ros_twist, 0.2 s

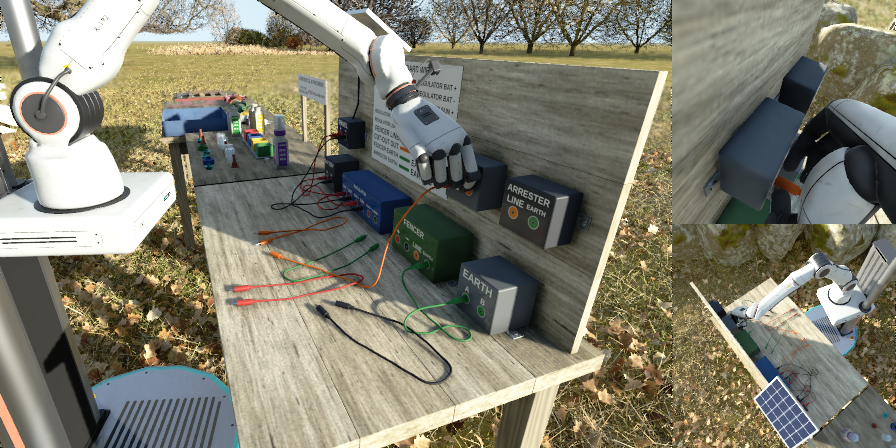R 811 -36 218, 30 15 -94, 37 -93 -3, 11, tips 24 45 155, 24 93 156, 9 61 103, -14 58 88, -31 56 80. Base. Camera 520 -806 495, 6 91 -42, 100 -7 0

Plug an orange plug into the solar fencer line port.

twist: {linear: {x: 0.000, y: 0.000, z: 0.000}, angular: {x: 0.00, y: 0.00, z: 0.00}}
gripper: {position: 0.010}
thumb: {thumb_x: 0.000, thumb_y: 0.000, thumb_z: 0.000}
index: {index_x: 0.003, index_y: -0.014, index_z: 0.004}
middle: {middle_x: 0.000, middle_y: 0.000, middle_z: 0.000}
ring: {ring_x: 0.000, ring_y: 0.005, ring_z: 0.010}
little: {little_x: 0.005, little_y: 0.001, little_z: 0.008}
cmd_vel: {linear: {x: 0.000, y: 0.000}, angular: {z: 0.00}}
